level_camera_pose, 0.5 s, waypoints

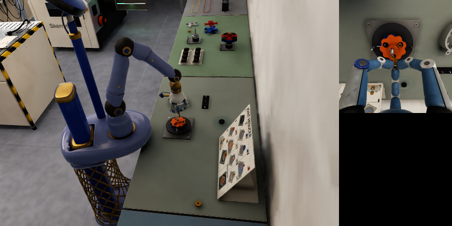R -50 1115 1327, 1 100 1, 63 -1 78, 7, tips 0 -13 132, 10 5 132, -10 6 132. Base. Camera 1249, -6 65 76, 100 9 0
R487779582501600501563499578007t500500500i500500500m500500500 B500500500

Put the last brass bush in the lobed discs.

R481790575500600500563500578000t500505497i494497496m506496495
